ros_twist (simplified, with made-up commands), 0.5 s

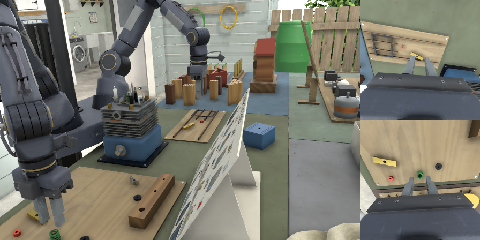R 418 -482 62, 0 0 -100, 99 15 0, 32. L 446 242 154, 0 0 -100, 22 -98 0, 26. Base. Camera 926 -806 462, -45 82 -34, 88 47 -5

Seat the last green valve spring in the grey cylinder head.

right_twist: {linear: {x: 0.000, y: 0.000, z: -0.056}, angular: {x: 0.00, y: 0.00, z: 0.00}}
right_gripper: {position: 0.032}
left_twist: {linear: {x: 0.000, y: 0.000, z: 0.000}, angular: {x: 0.00, y: 0.00, z: 0.00}}
left_gripper: {position: 0.026}
cmd_vel: {linear: {x: 0.000, y: 0.000}, angular: {z: 0.000}}
